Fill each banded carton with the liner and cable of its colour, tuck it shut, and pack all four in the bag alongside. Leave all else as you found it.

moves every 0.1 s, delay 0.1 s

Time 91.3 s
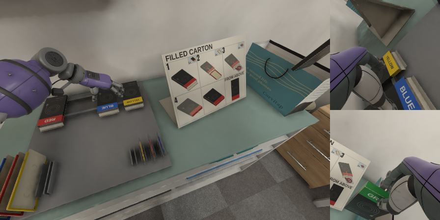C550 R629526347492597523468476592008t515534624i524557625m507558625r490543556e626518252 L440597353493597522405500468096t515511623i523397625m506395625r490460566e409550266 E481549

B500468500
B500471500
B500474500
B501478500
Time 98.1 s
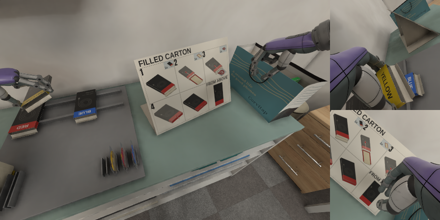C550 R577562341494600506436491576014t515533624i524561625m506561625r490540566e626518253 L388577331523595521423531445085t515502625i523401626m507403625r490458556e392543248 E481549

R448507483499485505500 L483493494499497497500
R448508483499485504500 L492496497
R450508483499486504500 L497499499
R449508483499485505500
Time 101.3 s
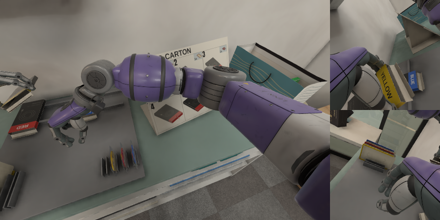C550 R435588297491597476403486480014t515533624i524561625m506561625r490540566e536552313 L380573328527594521427534441085t515502625i523401626m507403625r490457556e393539250 E481549

B500511500
B500516500
B500520500
B500524500
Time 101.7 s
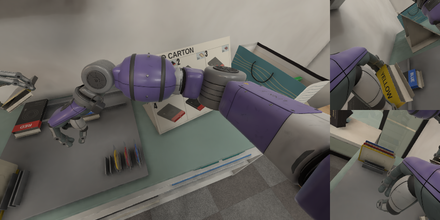C550 R435588297491597476403486480014t515533624i524561625m506561625r490540566e536552313 L380573328527594521427534441085t515502625i523401626m507403625r490457556e392539250 E481549

B500528500
B500531499
B500533499
B500535500
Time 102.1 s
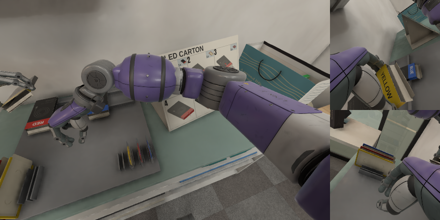C550 R435588297491597476403486480014t515533624i524561625m506561625r490540566e536552313 L380573328527594521427534441085t515502625i523401626m507403625r490457556e392539250 E481549

B500537500
B500539500
B500539499
B500537499
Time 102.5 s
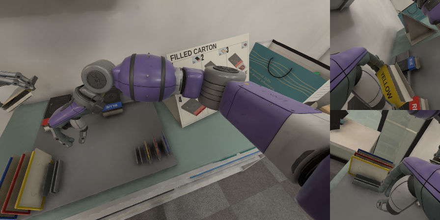C550 R435588297491597476403486480014t515533624i524561625m506561625r490540566e536552313 L380573328527594521427534441085t515502625i523401626m507403625r490457556e392539250 E481549

B500536500
B500534500
B500531500
L500500500 B500529500
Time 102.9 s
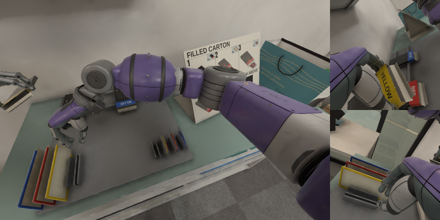C550 R435588297491597476403486480014t515533624i524561625m506561625r490540566e536552313 L380573328527594521427534441085t515502625i523401626m507403625r490457556e393539250 E481549

B500526500
B500522499
B500518499
B500513500
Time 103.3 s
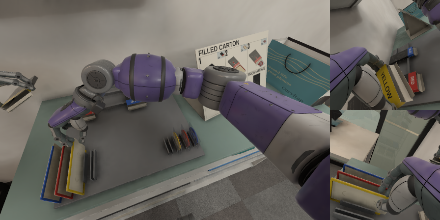C550 R435588297491597476403486480014t515533624i524561625m506561625r490540566e536552313 L380573328527594521427534441085t515502625i523401626m507403625r490457556e393539251 E481549

B500508500
hold
hold
hold
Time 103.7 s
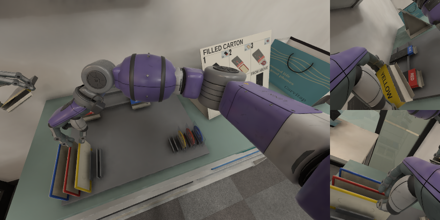C550 R435588297491597476403486480014t515533624i524561625m506561625r490540566e536552313 L380573328527594521427534441085t515502625i523401626m507403625r490457556e393539251 E481549

hold
hold
R499504499
R498509499
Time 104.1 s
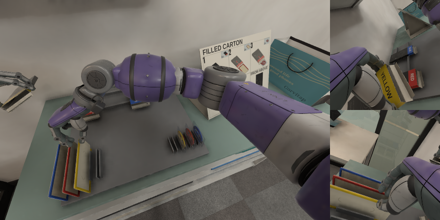C550 R435589297491597476403486480014t515533624i524561625m506561625r490540566e536552313 L380573328527594521427534441085t515502625i523401626m507403625r490457556e393539250 E481549

R497514498
R496517498500499500500
R498517498
R499514499
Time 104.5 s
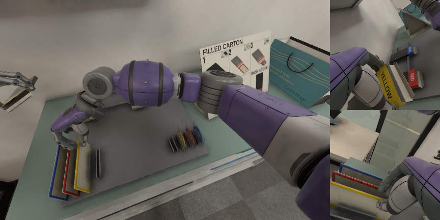C550 R433595296491597476403486480014t515533624i524561625m506561625r490540566e534556311 L380573328527594521427534441085t515502625i523401626m507403625r490457556e393539250 E481549

R500511500
R500507500
R500504500
hold
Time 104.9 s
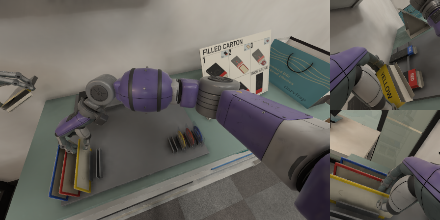C550 R433598296491597476403486479014t515533624i524561625m506561625r490540566e534558310 L380573328527594521427534441085t515502625i523401626m507403625r490457556e393539250 E481549

hold
Rt500503500i500497500m500498500
Rt500505500i500495500m500495500
Rt500505500i500495500
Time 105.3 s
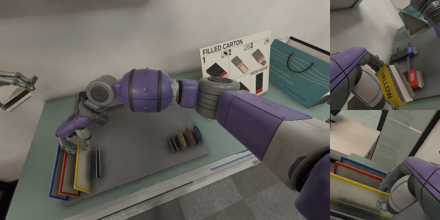C550 R433599296491597476403486480011t515534624i524560626m506560625r490540566e534558310 L380573328527594521427534441085t515502625i523401626m507403625r490457556e393539250 E481549

Rt500505500i500494500m500495500
Rt500504500i500494500m500495500
Rt500505500i500495500m500495500
Rt500503499i499498499m500499499
